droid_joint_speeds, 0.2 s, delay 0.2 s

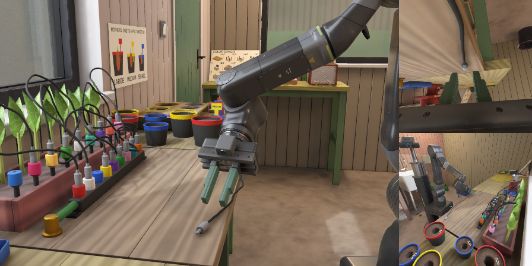R joints 14 18 99 60 66 73, 477 43 43, 34 73 -59, -91 42 0, 24. Torso joints 227. Base. Camera 522 716 314, -2 -98 -22, -100 2 0

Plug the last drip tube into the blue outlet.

[-0.07, 0.05, -0.01, 0.08, -0.06, -0.01, 0.78, 0.000, 0.000, 0.000, 0.00]
